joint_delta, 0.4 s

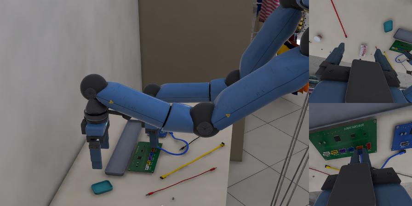R joints 2 21 65 0 -86 3, 561 -234 41, 0 0 -100, -9 -100 0, 13. L joints -2 45 67 0 -112 2, 671 193 279, 0 0 -100, 0 -100 0, 94. Torso joints 801. Base. Camera 370 1333 1083, 10 -87 -48, -99 -10 -3

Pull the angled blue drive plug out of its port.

R500486518500495500487 L500503492500504500500 B506500500
